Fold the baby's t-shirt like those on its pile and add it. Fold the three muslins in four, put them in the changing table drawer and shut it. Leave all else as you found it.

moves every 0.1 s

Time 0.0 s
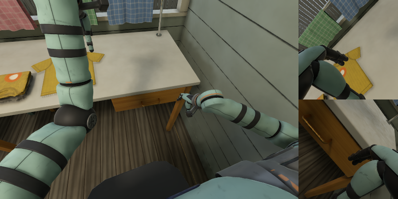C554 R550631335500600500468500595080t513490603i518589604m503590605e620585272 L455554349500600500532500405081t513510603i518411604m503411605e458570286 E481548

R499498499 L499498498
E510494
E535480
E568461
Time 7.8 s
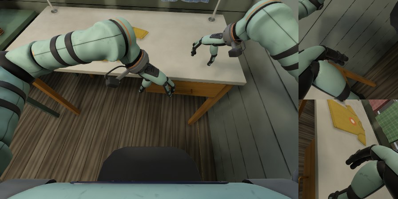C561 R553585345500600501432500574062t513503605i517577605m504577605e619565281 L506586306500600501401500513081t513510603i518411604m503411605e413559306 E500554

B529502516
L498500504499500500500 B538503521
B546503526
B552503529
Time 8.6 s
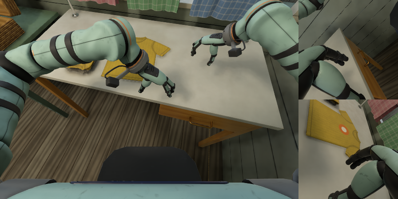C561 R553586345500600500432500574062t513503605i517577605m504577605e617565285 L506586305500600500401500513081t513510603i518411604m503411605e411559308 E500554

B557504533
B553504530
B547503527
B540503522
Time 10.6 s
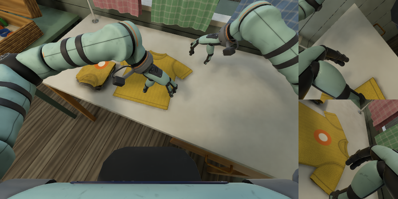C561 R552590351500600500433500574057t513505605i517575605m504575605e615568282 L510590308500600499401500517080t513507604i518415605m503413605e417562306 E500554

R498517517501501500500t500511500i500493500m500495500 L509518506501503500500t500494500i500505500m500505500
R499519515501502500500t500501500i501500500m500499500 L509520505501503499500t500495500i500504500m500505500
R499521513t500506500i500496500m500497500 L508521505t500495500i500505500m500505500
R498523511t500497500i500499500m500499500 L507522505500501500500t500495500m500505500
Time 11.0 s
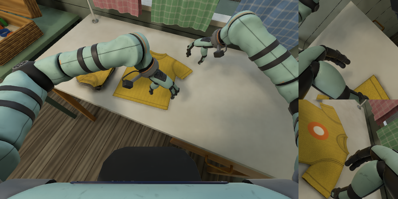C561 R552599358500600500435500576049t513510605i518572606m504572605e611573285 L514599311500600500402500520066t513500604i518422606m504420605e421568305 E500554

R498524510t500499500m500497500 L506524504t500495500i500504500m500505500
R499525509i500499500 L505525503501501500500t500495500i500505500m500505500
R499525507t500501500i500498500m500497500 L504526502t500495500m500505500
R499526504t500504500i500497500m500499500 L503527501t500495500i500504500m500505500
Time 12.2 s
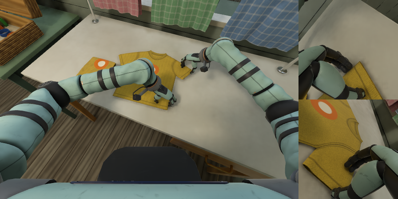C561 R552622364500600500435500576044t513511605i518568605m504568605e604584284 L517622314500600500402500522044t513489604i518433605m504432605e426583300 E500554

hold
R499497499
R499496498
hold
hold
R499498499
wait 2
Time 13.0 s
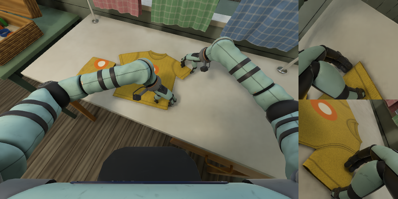C561 R552622364500600500435500576044t513511605i518568605m504568605e604584284 L517622313500600500402500522044t513489604i518433605m504432605e426583300 E500554

R499499499 L500500499
hold
R500500499 L499500499
L499500499
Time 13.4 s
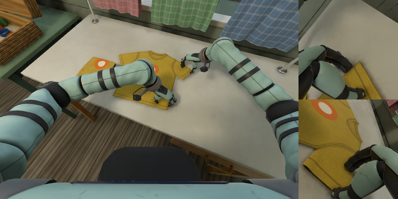C561 R552622364500600500435500576044t513511605i518568605m504568605e604584284 L517623313500600500402500522044t513489604i518433605m504432605e426583300 E500554

L499500499
hold
hold
R499500499 L499500499
R499501499 L499501499
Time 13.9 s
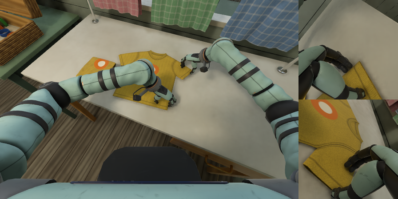C561 R552622364500600500435500576044t513511605i518568605m504568605e604584284 L517623314500600500402500522043t513489604i518433605m504432605e426583300 E500554

R499502499 L499501499
R499502499 L499502499
Lt500501500
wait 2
Rt500503500i500498500m500499500 Lt501497500i500502500m500501500
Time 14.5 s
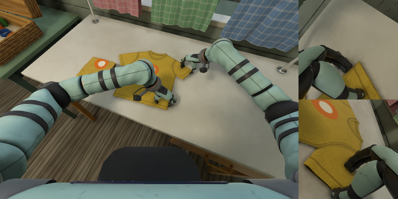C561 R552623364499600501435499576044t513511605i518568605m504567605e604585284 L517623314499600501402499522044t512489604i518433605m504432605e426583300 E500554

Rt501512498i500492499m500496499 Lt501488499i500508499m500504499
Rt502521496i500487498m500493499 Lt502480497i500513498m500507499
R500501499t501520496i500487498m500492499 Lt502479496i500512498m500507499
Ri500490498m500493499 Lt502482496i500510498m500507499
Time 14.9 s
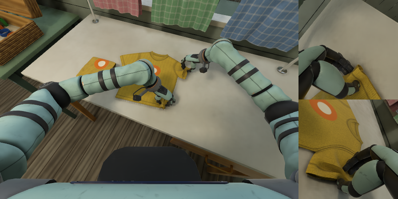C561 R552623364499600501435499576015t514530601i518556604m504560604e604585284 L517624314500600501402499522016t513471601i518445604m504439604e426583300 E500554

Rt500503500i500495500m500495500 Lt501493499i500505499m500505499
Rt500498502i500498501 L500500499t500501501i500501500m500503500
Rt499495502i500501501m500499501 Lt499505502i500498501m500502501
Rt499495501m500500501 Lt499506502
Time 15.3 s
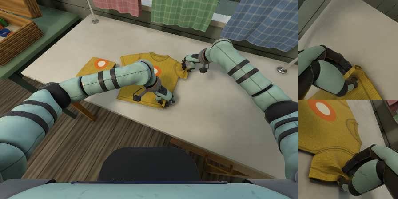C561 R551623364499600501435499576012t513530603i517553604m504556604e604585284 L517624314500600500402500522010t514468601i518448603m504443604e426584300 E500554

Rt499493501i500504501m500502501 Lt499509503i500496502m500499501
Rt500491501i500507501m500504501 Lt499512503i500493502m500496501
Rt500491501i500507501m500505501 Lt499513502i500493501
Rt500494501i500507501m500505501 Lt499512502i500493501
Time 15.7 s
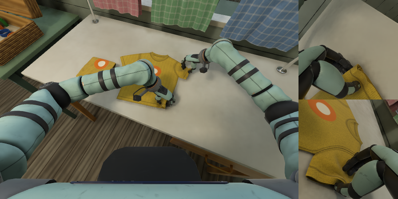C561 R552623364499600501435499576026t513519604i517558605m504559605e604585284 L517623314500600501402500522023t513476603i518442605m504440605e426583300 E500554

Ri500506501m500504501 Lt500511501i500494500
Rm500504501 Lt500511501
Ri501504501 Lt500510501
Rt500504499i501500500m499500500 Lt500500501i500502500m500501500
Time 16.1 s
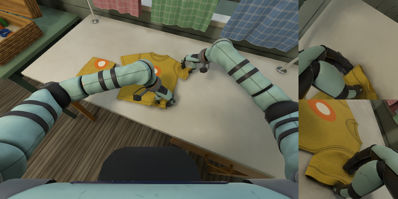C561 R552623364499600501435499576031t513517605i518561605m504561605e604585284 L517623314500600501402500522031t512482604i518437605m504439605e426583300 E500554

Rt501511498i500495499m500497499 Lt501488499i500508499m500503499
Rt501517496i499490498m500494499 Lt502478494i500515497m500507498
Rt502519495i499488497m500494499 Lt503473490i500517495m500508497
Rt502521492i500485496m500492498 Lt503477491i499514496m500509498
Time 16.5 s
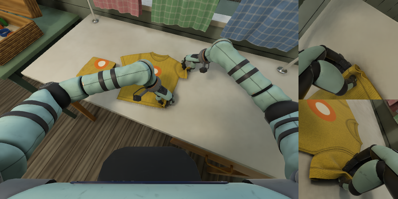C561 R552623364499600500435499576005t514535601i517551603m503555604e604585284 L517624314500600500402500522002t514464599i518451603m504447603e426583299 E500554

Rt501513495 Lt501491497i499507498m500505499
Rt500508497i500492498m500496499 Lt501493498i500506499m500503500
Rt500506498m500497500 Lt501494498m500503500
Rt501508497i499491497m500497500 Lt501493498i500507498
Rt501509497i499490497m500496500 Lm500504499
Rt501512495i499488496m500495499 Lt501490497i499509497m500504499
Rt502517492i500484494m501493498 Lt502485493i499513495m500506498
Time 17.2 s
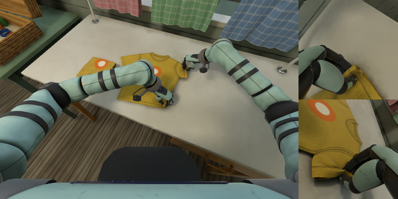C561 R552623364499600500435499576001t514537601i517551604m503550604e604585284 L517624314500600500402500522001t514463601i517450604m504450604e426584300 E500554

Rt502519490i500482493m501493497 Lt502482491i499515494m500507497
Rt502521489i499481492m500492497 Lt503480489i500517492m500508496
Rt502521488 Lt503479489i500518493m501508497
Rt502521488i495482492m500493497 Li499518492
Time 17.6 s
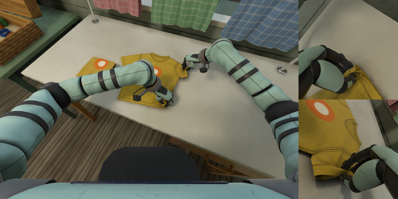C561 R552623364499600501435499576000t514539601i522549604m503547603e604585284 L517624314500600500402500522000t514462601i520450604m503451604e426584300 E500554

Rt502521488m501493497 Lt502479488i497518492m501508496
Ri495482492 Lt503478488m500509496
Rt503522488m501492497
Rt503522488i496481491 Li502519492
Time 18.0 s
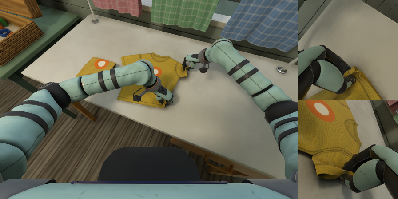C561 R552623364499600501435499576000t512539601i517549605m503547603e604585284 L517624314500600500402500522000t512462601i514450604m504453604e426584300 E500554

Ri499479491
Ri499479490 Li502520491
Rt504523487m500491496
R499500498i497479490 Lt503477487
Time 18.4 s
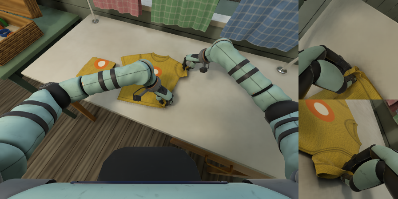C561 R552623364499600501435499576000t513539601i519549605m503547604e604585284 L517624314500600500402500522000t513462601i516450604m504453604e426584300 E500554

R498494499 L501499499
R498487500500499499500 L503497499
R497478500i497478489e499493506 L506493498
R496470500500498500500m502491495e499490508 L507489496
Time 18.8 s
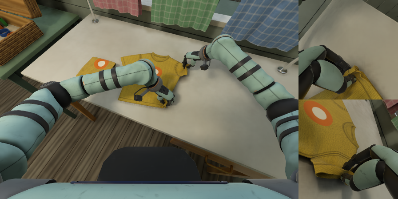C561 R551618364500600500434500575000t513539602i519549605m502547604e604583285 L519622313500600500402500522000t512462601i515450604m503453604e427583300 E500554

R496466499500497500500 L508486495
R496465499500497500500 L509484496
R497465499500497500500 L509482496
R498464498500497500500 L510480496
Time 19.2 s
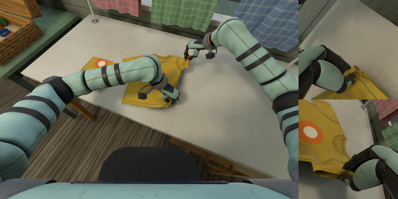C561 R549604364500600501431500572000t513539602i519549605m504547604e605576288 L523616312500600501402500522000t512462601i515450605m503453604e430579303 E500554

R500464497500496500500 L510478495500500499500
R502464497500496501500 L510476494499500498500
R503464496501496502500 L509472493499500497500
R505465495502496502500 L509470493499500496500
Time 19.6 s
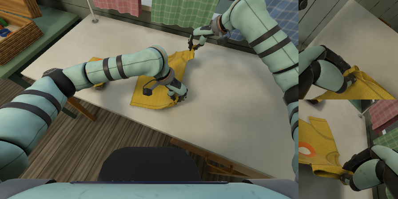C561 R550588363499600501427498568000t513539602i519549605m504547604e607568290 L528606310502600500402502522000t512462601i515450605m503453604e434574306 E500554

R506465494502495503500 L510468493499500495500
R506465493502495503500 L510466493499500495500
R507464493503496503500 L509465493499500495500
R507465493503496504500 L509464492499500494500
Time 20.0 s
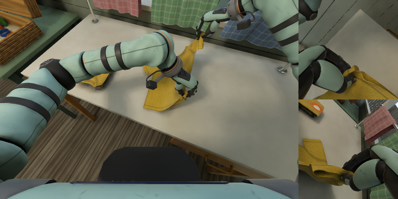C561 R553575361495600504423493563000t513539602i519549605m504547604e611561290 L532593307508600498403509522000t512462601i515450605m503453604e436567308 E500554

R507465493503495504500 L509465492499500494500e507491504
R507465493502495503500 L508466493499500494500
R507466493502496503500 L508467493499500494500
R506466493502497503500 L508467493498500495500
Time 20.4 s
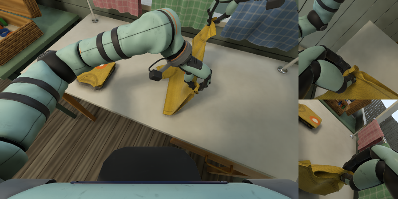C561 R556560359489599508419486557000t513539602i519549605m504547604e614554289 L536578304517599497404517521000t512462601i515450605m503453604e439562310 E500554

R506465493502496503500e499489502 L508467493498500495500
R506465493502496503500 L508467492499500494500
R506466493502497504500 L508467492499500493500
R507467493502497504500 L507466493499500493500
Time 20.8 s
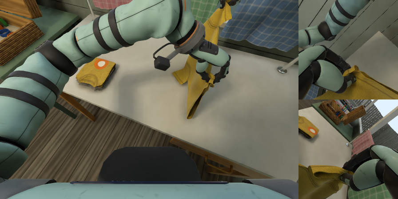C561 R560544356482598511417479552000t513539602i519549605m504547604e614549289 L541562301526596494406527521000t512462601i515450605m503453604e442556312 E500554

R507467493503496504500 L507466493499500493500
R506466493503496504500 L507467493498500493500
R506468493502497503500 L507469493498500493500
R506472493502497503500 L506471493499500493500e509495500
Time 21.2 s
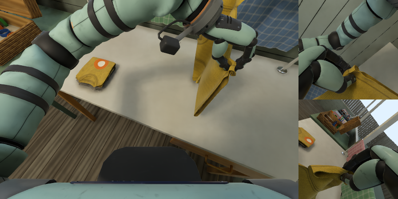C561 R563531354477596513416473547000t513539602i519549605m504547604e614542289 L545550299535593492409536520000t512462601i515450605m503453604e445550312 E500554

R504477494501498503500 L504476494499500495500e507497500
R503483496501499502500 L502483496499500496500
R501490498 L501490497
hold
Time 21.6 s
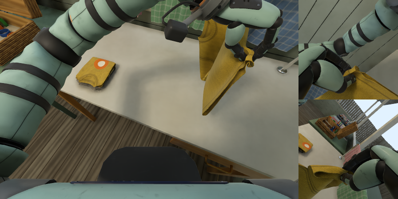C561 R565523352473595515416469544000t513539602i519549605m504547604e614538289 L547541297541591491412542520000t512462601i515450605m503453604e447549312 E500554

hold
hold
hold
hold
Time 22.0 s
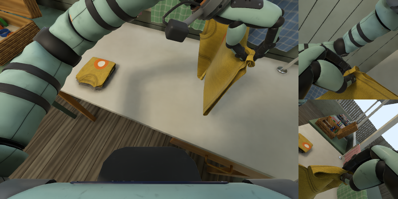C561 R565523352473595514416469544000t513539602i519549605m504547604e614538288 L547541297541591491412542520000t512462601i515450605m503453604e447549312 E500554

R498499498
hold
hold
R499498498
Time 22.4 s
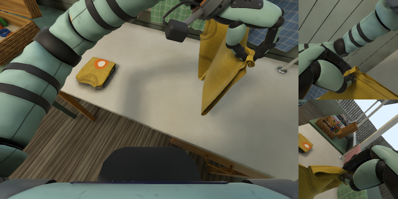C561 R565523352473595514416469544000t513539602i519549605m504547604e614538288 L547541297541591491412542520000t512462601i515450605m503453604e447549312 E500554

hold
hold
hold
hold
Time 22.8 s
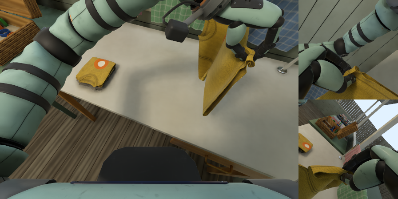C561 R565523352473595514416469544000t513539602i519549605m504547604e614538288 L547541297541591491412542520000t512462601i515450605m503453604e447549312 E500554

hold
hold
hold
hold
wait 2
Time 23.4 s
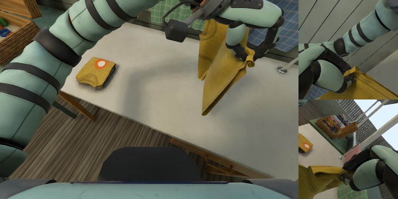C561 R565523352473595514416469544000t513539602i519549605m504547604e614538288 L547541297541591491412542520000t512462601i515450605m503453604e447549312 E500554

R494501500 L494501500
R488504502 L488504502500500501500
R483507504500501500500 L483507504
R479509505 L479510505501500502500
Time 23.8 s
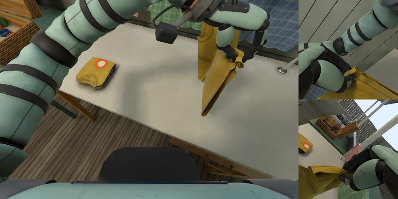C561 R560525353473595515416469545000t513539602i519549605m504547604e613540290 L543543298540591491411541520000t512462601i515450605m503453604e443551312 E500554

R477511505500501500500 L477511506501500503500
R476512505500502500500 L476513506
R476514506 L477514505500500503500
R477515506501501500500 L478515505501500504500
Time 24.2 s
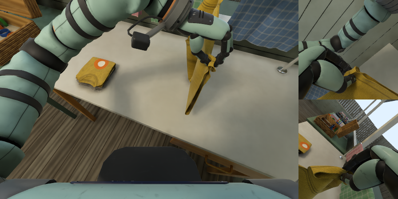C561 R551531356473595515417470546000t513539602i519549605m504547604e610544293 L533549301537593492410538520000t512462601i515450605m503453604e434554311 E500554

R478515505500502500500 L478516505501500503500
R478516505 L479516505501500503500
R478517505 L479517505501500504500
R479518505500501499500 L479518506501500504500
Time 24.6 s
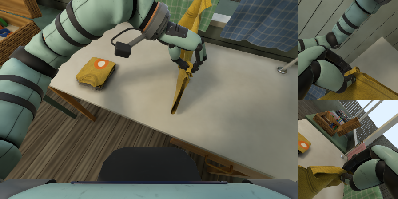C561 R541539359474595515418470548000t513539602i519549605m504547604e606549296 L524557304532594493408533520000t512462601i515450605m503453604e426559309 E500554

R479519505 L480518505501500504500
R480518504500501499500 L480518505501500504500
R480518504500501499500e486513508 L480519505501500504500e486513492
R480519504499501499500e485514508 L481520504500500504500
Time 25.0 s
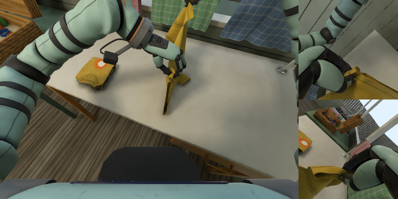C561 R534547362476596515418471549000t513539602i519549605m504547604e601554299 L516565307528596494406528521000t512462601i515450605m503453604e418563306 E500554

R480520505499501499500 L481520504501500504500
R480519505500501499500 L481519505501500504500
R480519505500501499500 L481519505501500504500
R481519504500502499500 L481519505501500504500
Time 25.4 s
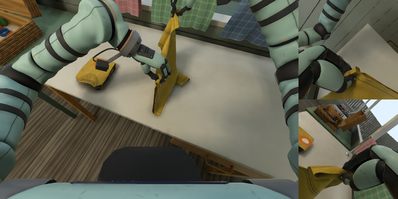C561 R524558365478596514418474551000t513539602i519549605m504547604e596558301 L507575310522598496405522521000t512462601i515450605m503453604e412567302 E500554

R481519504500502499500 L481519505501500504500
R481518505500501499500 L481519505501500504500
R480519505499501499500 L482519504501500505500
R481519504499502499500 L482519505501500505500
